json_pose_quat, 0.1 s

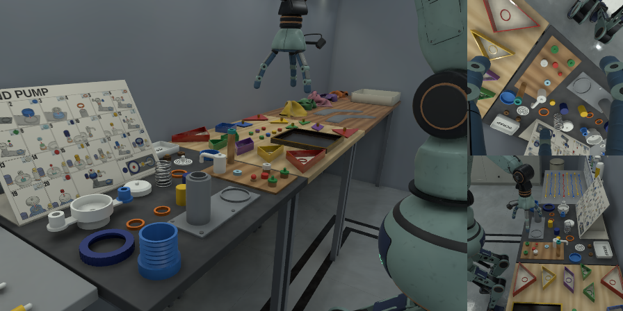R 351 -222 277, 0 0 -100, 0 100 0, 142, tips 0 -82 147, 71 41 147, -71 41 147. Base. Camera 87 709 376, 39 -87 -31, -91 -42 4
{"arm": {"position": [0.351, -0.222, 0.277], "rotation": [0.001, 0.000, -1.000, -0.001], "gripper": 0.142, "thumb": [0.000, -0.082, 0.147], "index": [0.071, 0.041, 0.147], "middle": [-0.071, 0.041, 0.147]}, "base": [0.000, 0.000, 0.000]}

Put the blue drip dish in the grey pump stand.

{"arm": {"position": [0.350, -0.223, 0.277]}, "base": [0.045, 0.003, -0.085]}
